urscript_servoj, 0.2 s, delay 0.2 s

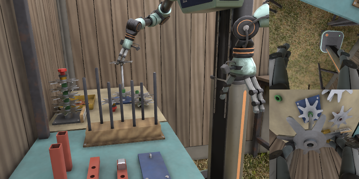R joints -31 62 130 30 -69 -25, 375 -395 258, 37 -13 -92, 42 90 4, 85, tips 0 -55 146, 12 45 147, -12 50 146. L joints -53 69 131 39 -62 134, 203 362 188, 0 0 -100, 0 -100 0, 126, tips 0 75 145, 12 -74 147, -12 -74 147. Torso joints 932. Base. Camera 755 866 422, -33 -91 -25, -93 36 -5
servoj([-0.5405, 1.0854, 2.2603, 0.5219, -1.2031, -0.4282]) # right
rq_move(83) # right
set_thumb([0.000, -0.055, 0.146]) # right
set_index([0.012, 0.045, 0.147]) # right
set_middle([-0.012, 0.050, 0.146]) # right
servoj([-0.9335, 1.2109, 2.2932, 0.6832, -1.0852, 2.3449]) # left
rq_move(0) # left
set_thumb([0.000, 0.075, 0.145]) # left
set_index([0.012, -0.074, 0.147]) # left
set_middle([-0.012, -0.074, 0.147]) # left
set_torso([0.932])
set_base([0.000, 0.000, 0.0000])

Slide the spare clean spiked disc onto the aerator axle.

servoj([-0.5262, 0.9922, 2.2283, 0.4864, -1.2111, -0.5135]) # right
rq_move(113) # right
set_thumb([0.000, -0.026, 0.144]) # right
set_index([0.012, 0.027, 0.146]) # right
set_middle([-0.012, 0.024, 0.144]) # right
servoj([-0.9361, 1.2146, 2.2931, 0.6828, -1.0815, 2.3479]) # left
set_base([0.000, 0.000, 0.0002])
